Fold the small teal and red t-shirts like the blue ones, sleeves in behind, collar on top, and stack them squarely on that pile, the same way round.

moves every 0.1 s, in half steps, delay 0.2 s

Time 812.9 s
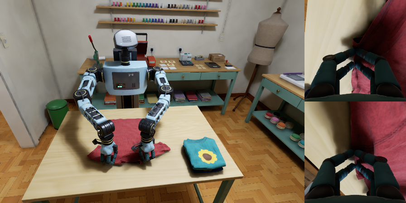C532 R451692401501599489530510595000t519491628i519506628m481507628r481493628e402631467 L502692407501599490444509582000t519508628i519494627m481492628r481507628e529628484

Rt500516492i500477486m500475484r500525485 L501496503t500486493i500521488m500524486r500477486
R499494504t500515493i500479487m500477486r500523487 L501494504t500488494i500519490m500521488r500479488
R499494504t500510495i500485492m500483491r500516491 L501494504t500492497i500513494m500515493r500485493
R499494504t499500500i500499500m500498499r500502499 L501494503t500501500i500500501m500502499r500499499
R499494502t499493502i500509503m500508502r500491502 L501494503t500508502i500491503m500492502r500509502
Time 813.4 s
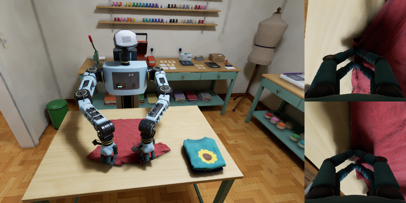C532 R451692401501599490530510595000t519491629i519506628m481507629r481493628e403631467 L502692406501599490444509582000t519508628i519494628m481492629r481507628e528628484

R499494502t500490502i500514503m500512502r500487502 L499494502t500511502i500486503m500488502r500513502
R499494504t500490502i500514503m500513502r500486503 L499494504t500511502i500486502m500487502r500513502
R499492504m500509501r500492501 L499492504t500506501i500491501m500492501r500508501
R499484504i500504501m500504501r500497501 L501484504i500497501
R499472502i500501500 L501472503m500499500r500501500
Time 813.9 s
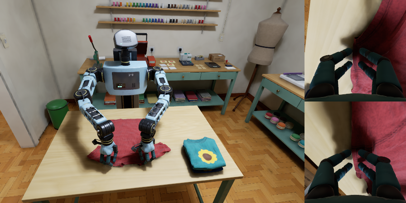C532 R451691401501599489530510595018t519482631i519516631m481517630r481483630e403631467 L502691406501599490444509582019t519518631i519483631m481483631r481517630e528627484

R499456502 L501456503
R499446504 L499446504
R499456504 L498456506
R499474504 L498474506
hold
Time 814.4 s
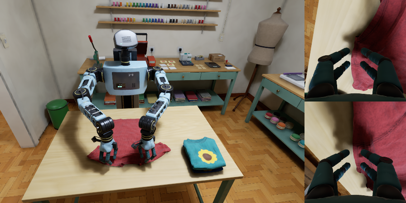C532 R451685400501599489530510595024t519480631i519520631m481521631r481480631e402628466 L502685406501599490443509582024t519520631i519480632m481480631r481520631e529625484

hold
hold
R500498506 L501498504
R500494508500502500500 L501496504500502500500
R498492514500504500500 L504494508500506500500
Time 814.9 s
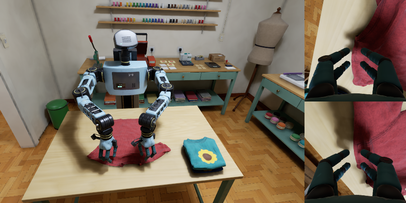C532 R451682401501599489530510595024t519480631i519520631m481521631r481480631e402627466 L502682406501599490444509582024t519520631i519480632m481480631r481520631e529623484

R497488518503508499500 L506492508500510500500
R496484526503510499500 L507490511501514498500
R498478533504512499500 L508486513503516499500
R499474544504514499500 L510484516503522499500
R501472551504518499500 L513482519503524499500e520488504
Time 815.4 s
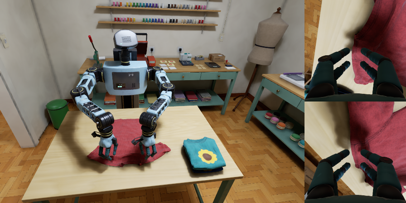C532 R451680404501600490534509594024t519480631i519520631m481521631r481480631e399626466 L503681407501599490448509585024t519520631i519480632m481480631r481520631e531623484

R500474561504520499500 L516482522503528499500e523488507
R502476568504522499500 L516482524503530497500e522484509
R503482576506524500500e465494504 L517486524503530497500e523492507
R506486581507526498500 L517488524503530497500
R511492592506528500500 L517492524503532499500
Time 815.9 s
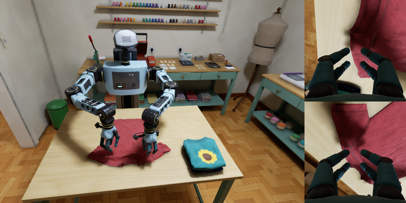C532 R451675415501600493547506588024t519480631i519520631m481521631r481480631e392625467 L506677411501600492466508594024t519520631i519480632m481480631r481520631e536621485

R516494602504530499500 L519496525503532499500
R525496613504530499500 L519498527503534499500
R531496621504532499500 L519498527504534499500
R538496627506532500500 L519498527504534499500
R543496629506532500500e518506497 L519500527503534499500
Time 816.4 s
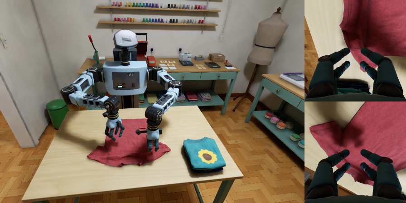C532 R455673435500600495564504577024t519480631i519520631m481521631r481480631e385626468 L510676415501600493489507599024t519520631i519480632m481480631r481520631e543620488

R548496628506532500500e531504495 L519502527503534499500
R553498626504532499500e542506494 L521502527503534499500
R555498618504532499500e546504494 L521502527503534499500
R556500610505532497500 L520502529503534499500
R557500598504530499500 L522502530503532499500
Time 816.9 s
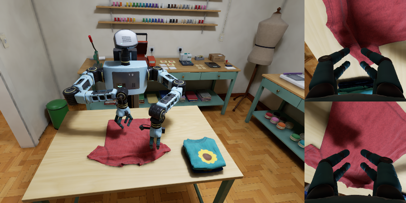C532 R464673461499600497580502560024t519480631i519520631m481521631r481480631e388627467 L514677421500600495514505599024t519520631i519480632m481480631r481520631e549620491

R558504589504528499500 L520502529503532499500
R560508584503528499500 L520504529504534499500
R563512579503526499500 L521506532504534499500
R566516575501526498500 L521506532503534499500
R570518572501526498500 L521508532503534499500
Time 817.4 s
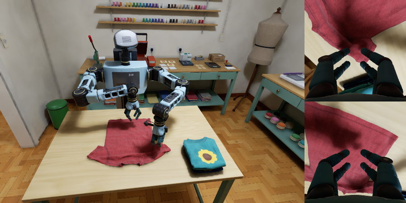C532 R477673480500600499591501541024t519480631i519520631m481521631r481480631e401628466 L518678426500600497537503593024t519520631i519480632m481480631r481520631e555621495

R569522568501526498500 L521508532503532499500e524500518
R569522561501524498500 L520510531503530499500e522500517
R562522551501522498500 L516510528503528499500e518500516
R556520543501518498500 L514508523502524501500e514504515
R547516531501516498500 L511506518502520501500e513502511
